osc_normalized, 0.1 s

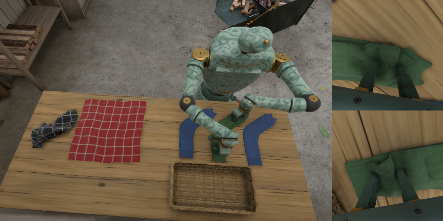R 630 -89 796, 0 0 -100, -100 1 0, 36. L 406 38 797, 1 -1 -100, -49 87 -1, 34. Base. Camera 983 -398 1900, -48 -2 -88, -7 100 1

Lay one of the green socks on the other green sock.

[0.021, 0.000, -0.001, 0.000, 0.000, 0.000, 0.17, -0.010, 0.017, -0.001, 0.000, 0.000, 0.000, 0.20, 0.000, 0.000, 0.000]
